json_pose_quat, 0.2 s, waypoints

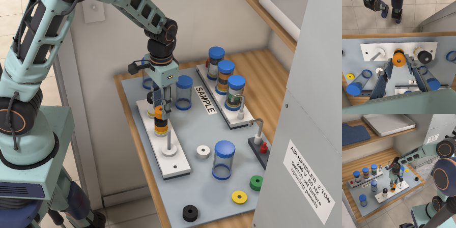R 354 238 145, 0 0 -100, -56 83 0, 41. Base. Camera 430 -692 989, -4 73 -68, 100 6 1
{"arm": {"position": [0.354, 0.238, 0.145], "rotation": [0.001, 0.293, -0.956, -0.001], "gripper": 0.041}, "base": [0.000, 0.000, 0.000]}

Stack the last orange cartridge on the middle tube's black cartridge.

{"arm": {"position": [0.353, 0.238, 0.133], "rotation": [-0.001, 0.293, -0.956, -0.002], "gripper": 0.037}}
